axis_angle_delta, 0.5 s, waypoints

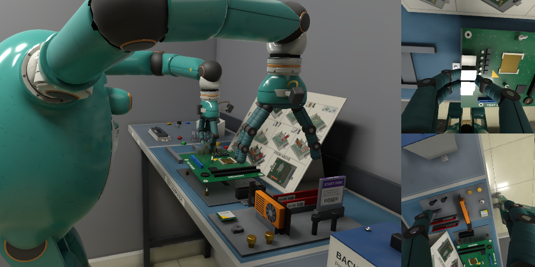R 400 -444 1043, 0 -1 -100, -98 21 0, 126, tips 0 -75 146, 12 74 147, -12 74 147. L 446 13 936, 0 -2 -100, -1 -100 2, 18, tips 0 18 145, 12 -17 146, -12 -17 146. Base. Camera 45 -966 1223, 35 91 -23, 94 -35 2

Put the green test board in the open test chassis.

right position: 0.0 0.0 0.0; thumb: 0.0 0.0 0.0; index: 0.0 0.0 0.0; middle: 0.0 0.0 0.0
left position: 0.1 0.0 -1.3; rotation: -0.98 -0.09 0.16 2.6; gripper: 0.3; thumb: 0.0 -3.4 -2.0; index: 0.0 2.6 -1.2; middle: 0.0 2.7 -1.3
